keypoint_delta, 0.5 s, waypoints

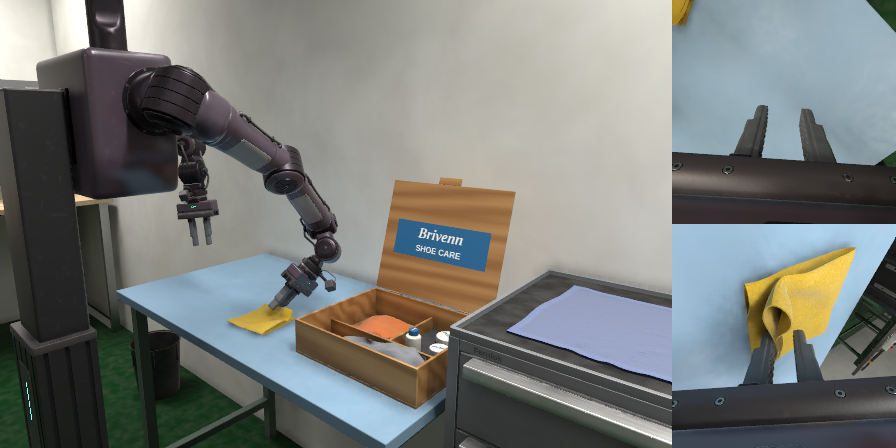R -165 491 1222, -68 70 -21, -37 -58 -73, 18. L -403 350 1390, 10 99 -10, -98 11 15, 31. Base. Camera 523, 0 21 98, 100 0 0

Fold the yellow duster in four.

R516460506526521530509515504 L500500500 B500500500
